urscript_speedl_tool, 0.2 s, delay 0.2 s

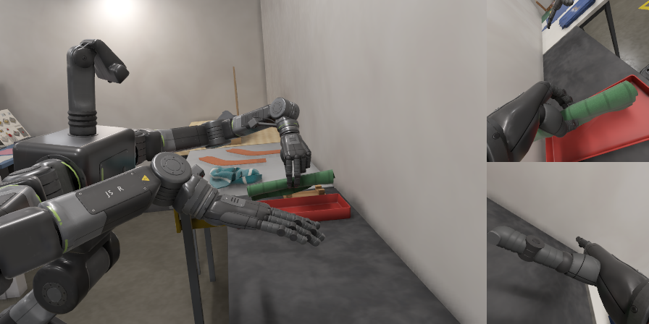R 15 326 630, 30 95 -3, 95 -30 -12, 96, tips 122 2 29, 26 144 97, 5 145 109, -17 138 105, -40 123 85. L 112 336 1096, 1 100 -1, -12 1 99, 23, tips 16 -23 125, 26 -61 126, 7 -63 126, -10 -43 56, -22 -42 51. Base. Camera 1269, -2 24 97, 100 9 0

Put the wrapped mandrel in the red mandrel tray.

speedl(in_tool([0.000, 0.000, 0.000, 0.00, 0.00, 0.00]), a=5) # right
rq_move(0) # right
set_thumb([0.000, 0.000, 0.000]) # right
set_index([0.000, 0.000, 0.000]) # right
set_middle([0.000, 0.000, 0.000]) # right
set_ring([0.000, 0.000, 0.000]) # right
set_little([0.000, 0.000, 0.000]) # right
speedl(in_tool([0.001, 0.002, 0.035, 0.00, 0.00, 0.00]), a=5) # left
rq_move(234) # left
set_thumb([0.000, 0.000, 0.000]) # left
set_index([0.000, 0.000, 0.000]) # left
set_middle([0.000, 0.000, 0.000]) # left
set_ring([0.000, 0.000, 0.000]) # left
set_little([0.000, 0.000, 0.000]) # left
set_base([0.000, 0.000, 0.00])
